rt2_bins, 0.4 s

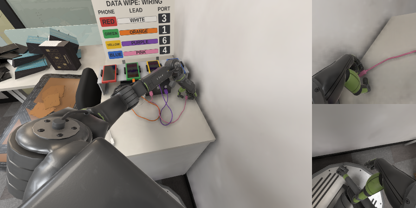R 43 -219 411, 13 57 -81, 9 -82 -57, 96, tips 15 -12 123, 21 106 124, 4 106 125, -13 107 122, -28 104 102. L 597 206 875, 0 1 -100, -38 92 1, 15, tips 17 -25 106, 17 -67 107, 6 -43 74, -10 -41 66, -21 -39 59. Base. Head 37 50. Camera 83 46 1434, 51 38 -77, 60 -80 0

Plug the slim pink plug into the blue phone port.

0 128 128 128 128 128 128 0 128 128 128 128 128 128 128 128 128 128 128 128 128 128 128 128 128 128 128 128 128 255 129 121 126 129 132 127 128 128 126 128 128 126 128 128 127 128 128 128 128 128
